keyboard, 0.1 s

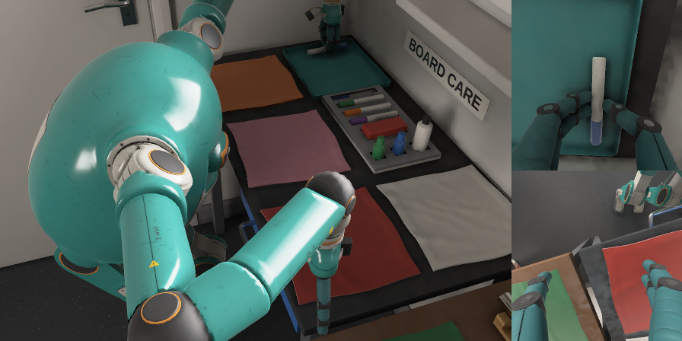R 100 752 505, -1 100 0, -6 0 100, 126, tips 0 -75 146, 12 74 147, -12 74 147. L 220 797 1442, 0 100 -1, -30 0 95, 13, tips 0 16 146, 12 -14 147, -12 -13 146. Base. Camera 1622, -1 68 73, 100 1 0

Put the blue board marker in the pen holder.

L> r6 s1 x12
